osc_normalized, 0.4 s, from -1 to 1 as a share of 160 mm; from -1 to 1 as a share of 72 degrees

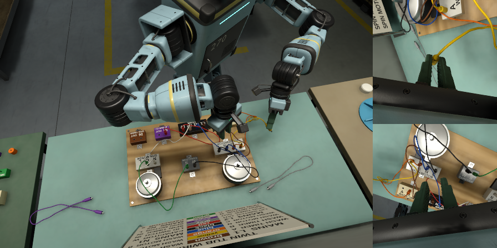R 380 -337 235, 15 0 -99, 1 -100 0, 23. L 463 -155 158, 29 -45 -84, -36 76 -54, 12. Base. Camera 546 -642 916, -37 30 -88, 70 71 -5

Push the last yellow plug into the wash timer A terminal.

[0.000, 0.000, 0.000, 0.000, 0.000, 0.000, 0.59, -0.430, 0.055, 0.027, -0.168, 0.358, 0.175, 1.00, 0.000, 0.000, 0.000]
